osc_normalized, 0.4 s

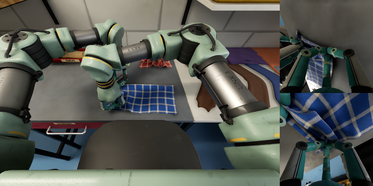R 355 119 791, 0 0 -100, -94 -34 0, 0, tips 0 -12 141, 5 3 139, -6 4 139. L 469 116 805, -37 3 -93, 81 49 -31, 1, tips 0 11 144, 7 -2 141, -8 -2 142. Base. Head 0 52. Camera 102 1 1207, 62 0 -79, 0 -100 0

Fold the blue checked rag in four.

[-0.002, 0.000, -0.013, 0.000, 0.000, 0.000, 1.00, 0.000, -0.055, 0.052, 0.076, 0.040, 0.075, -0.072, 0.044, 0.077, -0.002, -0.001, 0.002, 0.000, 0.000, 0.000, 0.78, 0.000, 0.000, 0.000, 0.000, 0.000, 0.000, 0.000, 0.000, 0.000, 0.000, 0.000, 0.000, 0.000, 0.000]
